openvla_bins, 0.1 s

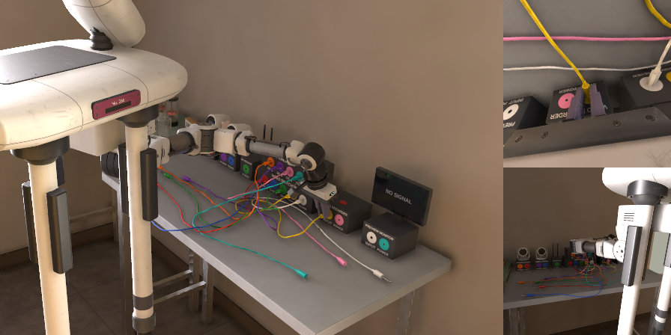R 225 141 1809, 24 77 59, -63 -34 70, 12. Base. Camera 1729, 6 -92 -40

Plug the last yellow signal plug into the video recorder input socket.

130 128 129 128 128 128 0 128 128 128
